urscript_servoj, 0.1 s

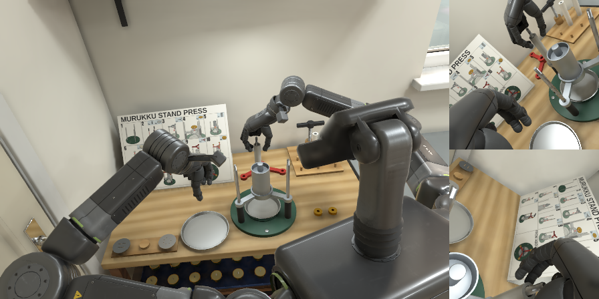R joints 97 29 -68 85 86 -74 0, 578 -49 212, 2 0 -100, 57 82 1, 31, tips 15 24 124, 24 70 125, 6 70 125, -10 41 65, -21 39 60. L joints 125 62 -88 123 97 -72 29, 425 181 257, 0 0 -100, -82 57 0, 44, tips 15 -17 124, 23 -76 125, 6 -76 125, -10 -40 66, -22 -39 59. Torso joints 200. Base. Camera -173 287 794, 78 -23 -58, -36 -93 -11
servoj([1.6967, 0.4989, -1.1823, 1.4753, 1.4995, -1.2910, -0.0055]) # right
rq_move(173) # right
set_thumb([0.015, 0.024, 0.124]) # right
set_index([0.024, 0.070, 0.125]) # right
set_middle([0.006, 0.070, 0.125]) # right
set_ring([-0.010, 0.041, 0.065]) # right
set_little([-0.021, 0.039, 0.060]) # right
servoj([2.1830, 1.0892, -1.5422, 2.1416, 1.6921, -1.2548, 0.5129]) # left
rq_move(138) # left
set_thumb([0.015, -0.017, 0.124]) # left
set_index([0.023, -0.076, 0.125]) # left
set_middle([0.006, -0.076, 0.125]) # left
set_ring([-0.010, -0.040, 0.066]) # left
set_little([-0.022, -0.039, 0.059]) # left
set_torso([0.200])
set_base([0.000, 0.000, 0.0000])

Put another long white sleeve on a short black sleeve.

servoj([1.7364, 0.4805, -1.1631, 1.4437, 1.5215, -1.3308, -0.0095]) # right
rq_move(162) # right
set_thumb([0.015, 0.022, 0.124]) # right
set_index([0.024, 0.072, 0.125]) # right
set_middle([0.006, 0.072, 0.125]) # right
set_ring([-0.010, 0.040, 0.066]) # right
rq_move(137) # left
set_index([0.023, -0.077, 0.125]) # left
set_middle([0.006, -0.077, 0.125]) # left
set_base([0.000, 0.000, -0.0001])
